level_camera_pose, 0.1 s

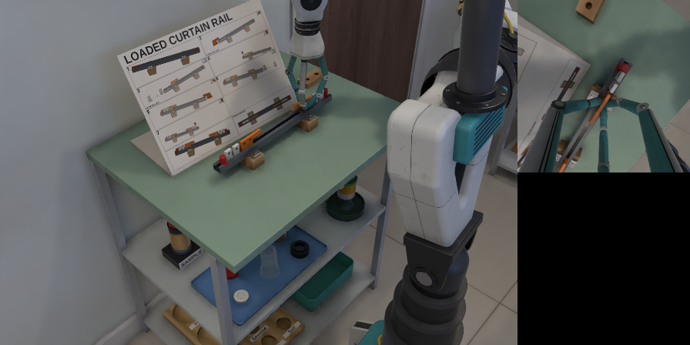R 85 800 1171, -1 100 0, 72 0 -70, 3, tips 0 -11 199, 3 4 198, -7 4 198. Camera 864, -3 66 75, 100 4 0
R521700543499600500572500430003t500500500i500500500m500500500

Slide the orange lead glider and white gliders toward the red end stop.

R522700544500600500571500430000t500499500i500500501m500500501
